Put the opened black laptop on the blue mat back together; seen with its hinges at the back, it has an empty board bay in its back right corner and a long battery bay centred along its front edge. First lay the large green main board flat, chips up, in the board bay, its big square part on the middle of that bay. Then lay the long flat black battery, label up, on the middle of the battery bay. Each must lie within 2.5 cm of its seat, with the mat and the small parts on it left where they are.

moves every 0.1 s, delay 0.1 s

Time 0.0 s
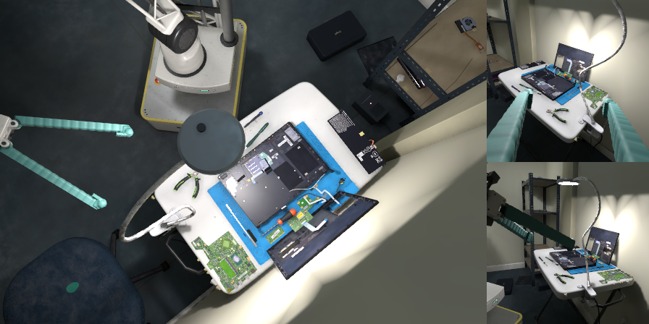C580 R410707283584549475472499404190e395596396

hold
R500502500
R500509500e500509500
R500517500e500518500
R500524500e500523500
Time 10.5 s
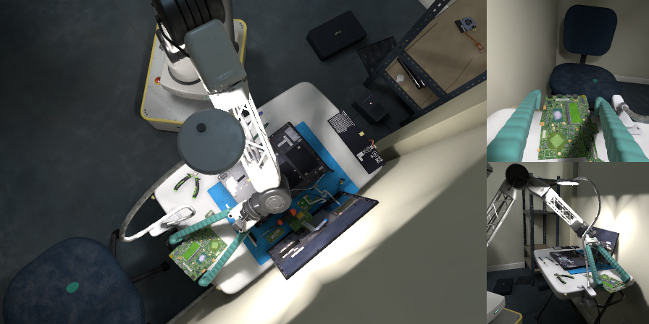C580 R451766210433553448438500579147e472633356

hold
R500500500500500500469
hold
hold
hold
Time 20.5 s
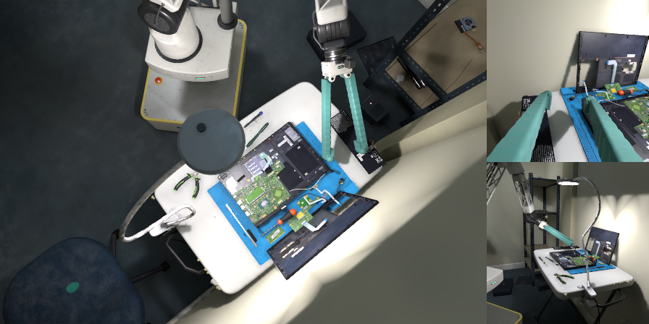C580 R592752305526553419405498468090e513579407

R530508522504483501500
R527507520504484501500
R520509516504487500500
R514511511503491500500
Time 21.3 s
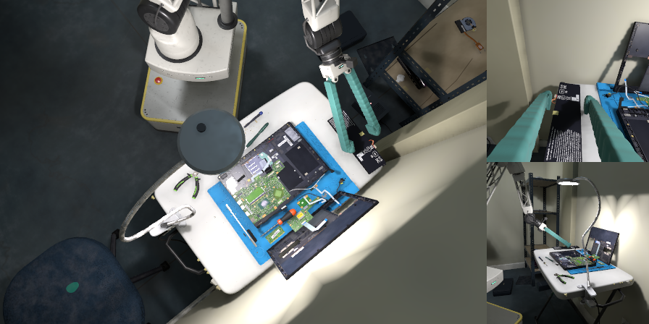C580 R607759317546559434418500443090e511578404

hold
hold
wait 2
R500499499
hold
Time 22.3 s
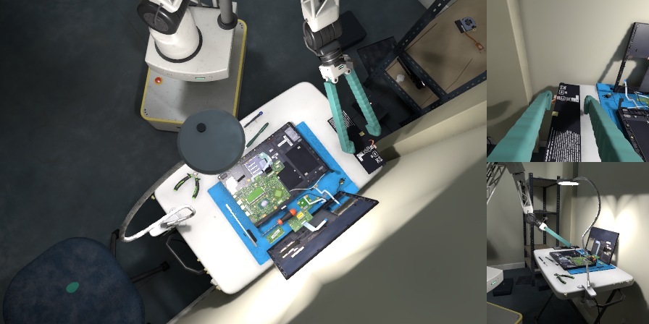C580 R606759316547558433418500443090e512579404

R499508501498500498500
R499506500
R500506500
R500506500500500500494
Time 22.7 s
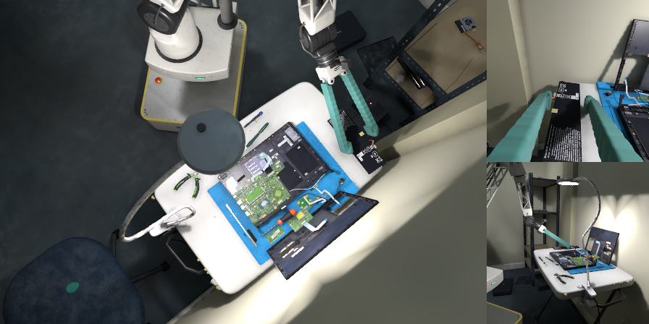C580 R606762316548556432418500443090e516582402

R499504500
R499502500
R499501500
hold
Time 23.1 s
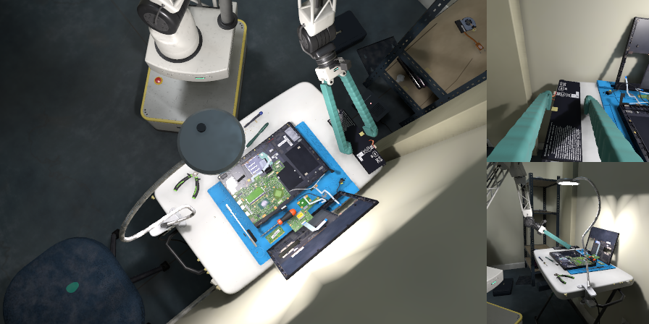C580 R605764316547556432418499443087e517582402

hold
R501501500500500499483
hold
R501501501
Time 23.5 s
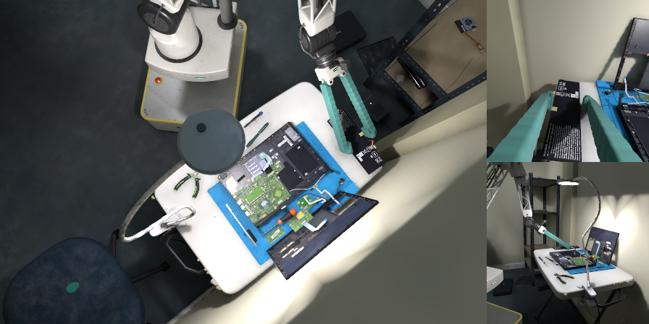C580 R605764316547556431418498443076e518583402

hold
hold
hold
R502498501
R502494501
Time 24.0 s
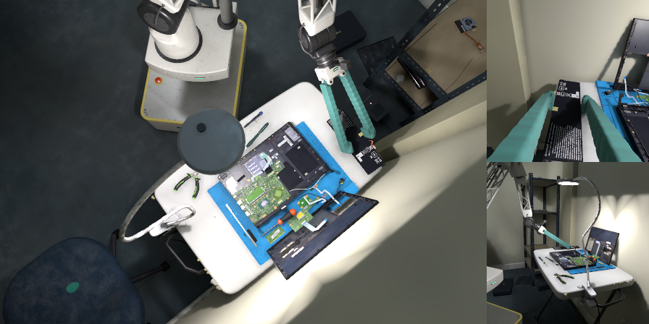C580 R605764316547556431418498443076e518582402

R501489500
R499484500
R499485500
hold
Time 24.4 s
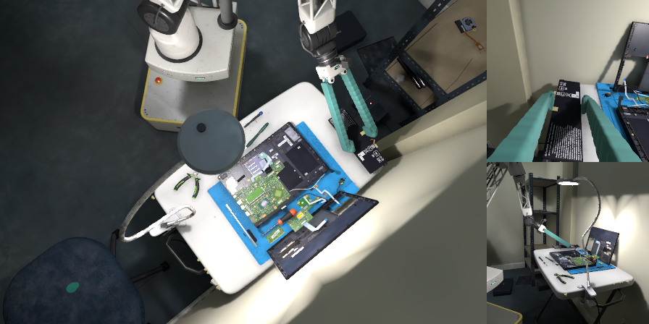C580 R606759316548556432418500443075e512579404

R500497500
hold
hold
hold
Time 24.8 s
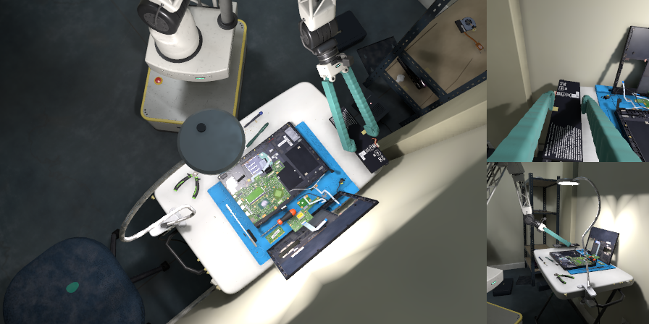C580 R606758316547556432418500443075e512579404

R497497497500504500500
R493493493500508500500
R490490490499512500500
R487489489499515500500
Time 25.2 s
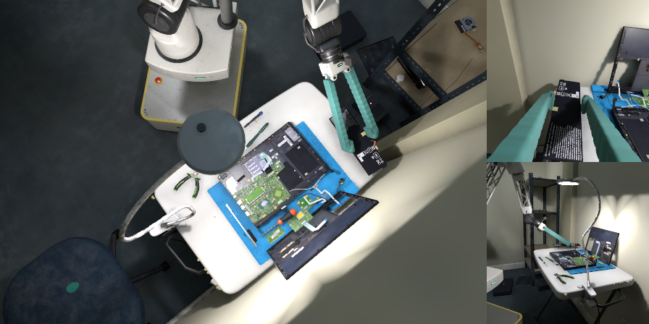C580 R602755313538555426411500454075e512579407

R485488489499517500500
R482487489499517500500
R479488490499517500500
R477489490499517500500
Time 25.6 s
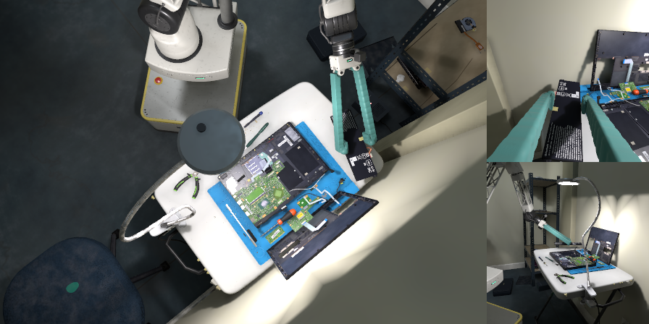C580 R596751309521555419403499474075e514579410

R474490492500517500500
R470492492500518500500
R466494493500518500500
R464496494500518500500
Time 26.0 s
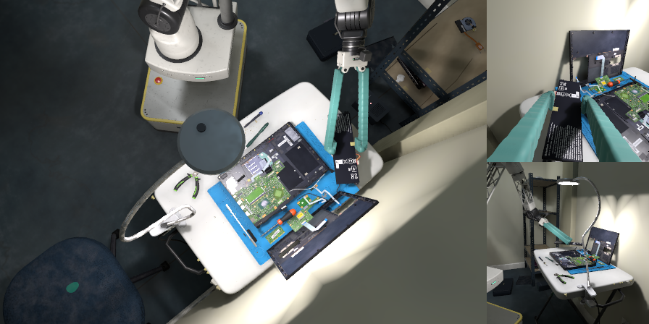C580 R584747305501556417400500499075e516580411

R460498495500517500500
R458501496500517500500
R456503497500518501500
R455505497500518501500
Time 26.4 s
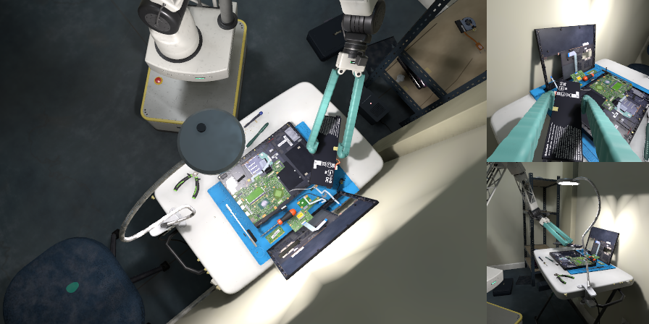C580 R566748304481557420403500523075e518581409

R455506496500518501500
R453507496499518501500
R454508497499518501500
R454508498499518500500
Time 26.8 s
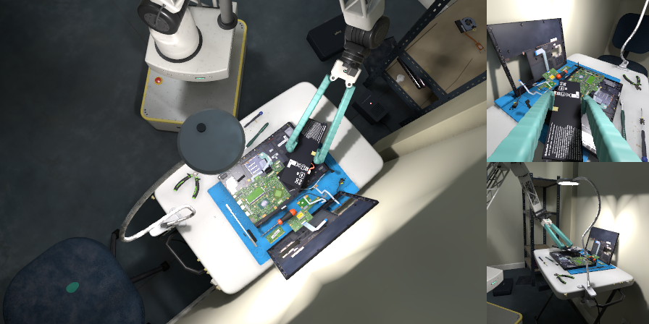C580 R547751302461556427412500547075e521584402

R453507498500518500500
R452505497500517501500
R452504497500517501500
R455503498500516501500
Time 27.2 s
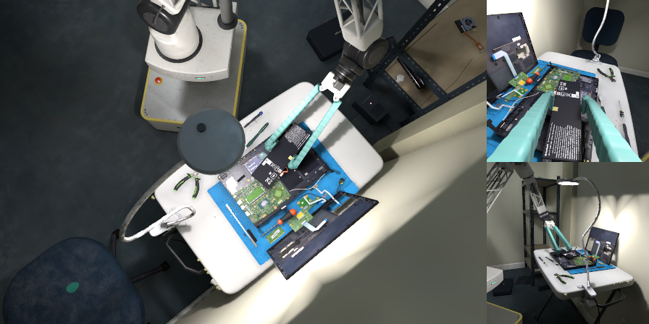C580 R527754301444556440427500568075e521587394

R463502499500514501500
R473503499499511501500
R485506499
R494509500
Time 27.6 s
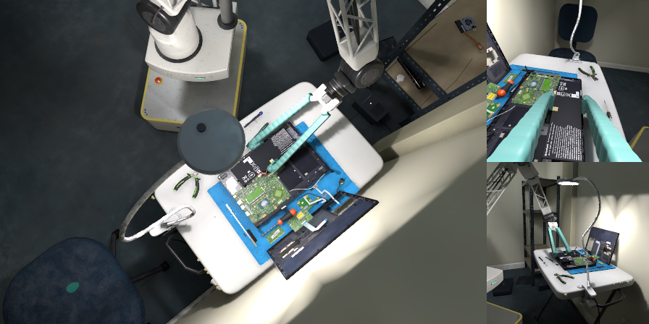C580 R515756300435556449438499579075e521589387

R498508500500500500500
R500506500501500499510
R500503500
R500501500500500500500
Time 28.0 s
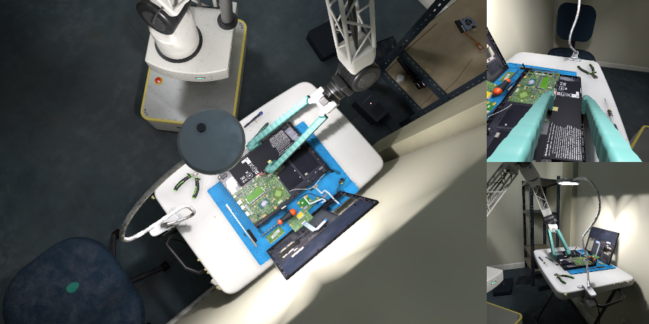C580 R515758300435556449438499579075e523590386

hold
hold
R499499500
hold
hold
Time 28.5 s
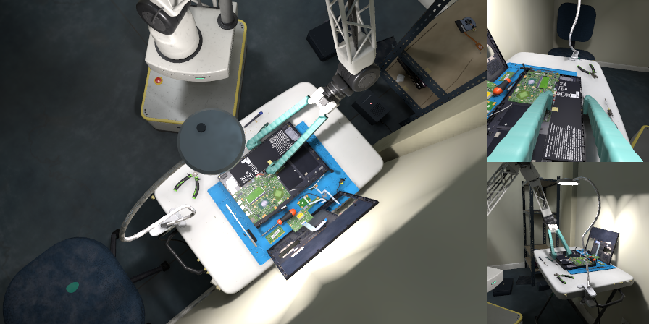C580 R514759300435556449438499579086e523591386

hold
hold
hold
R500500501
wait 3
R501489502500500500509
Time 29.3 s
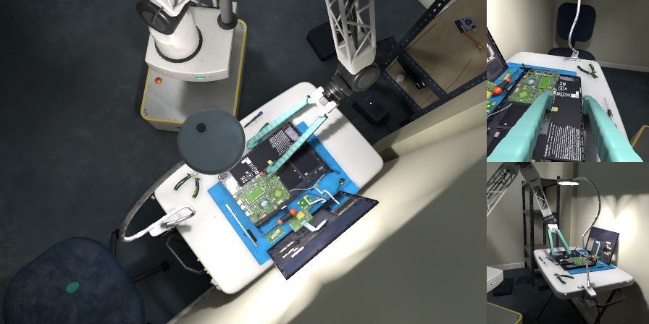C580 R515759300435556449438499579086e523591386

R503477504500500500530
R507468509
R510464514500500500540
R513460519
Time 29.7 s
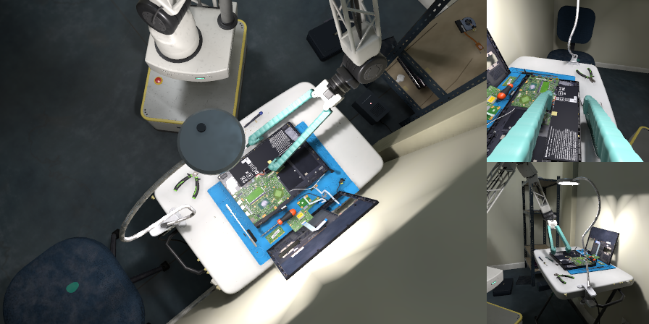C580 R517747304435556449438499578093e516584392

R513459519
R512464516
R509471513
R505483508
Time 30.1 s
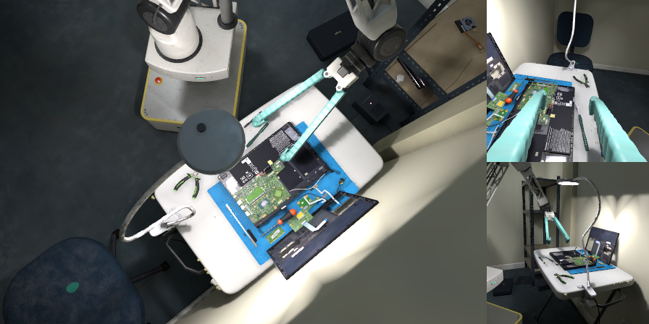C580 R523731311435557449438500578126e509578400

hold
R500500499
hold
hold
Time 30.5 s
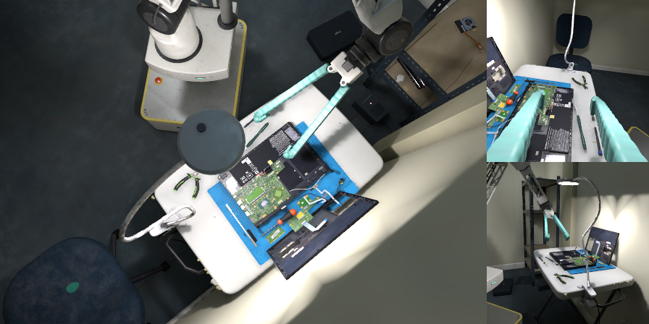C580 R523730312435556449438499578126e509578401

hold
hold
hold
hold
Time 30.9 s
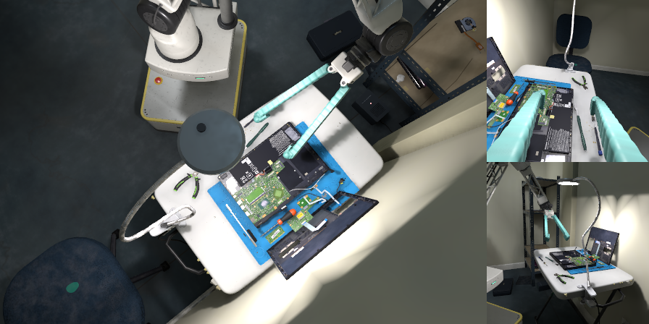C580 R523730312435556449438499579126e509578401

hold
hold
hold
hold
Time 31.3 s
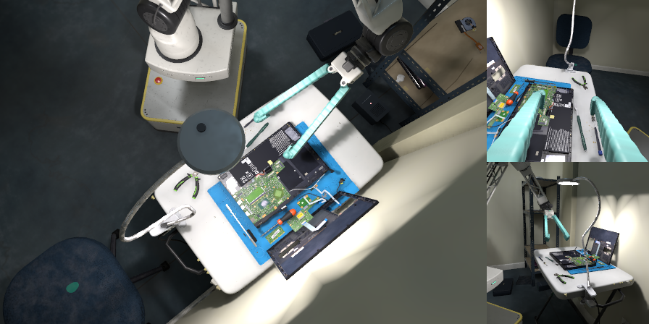C580 R523730312435556449438499578126e509578401

done
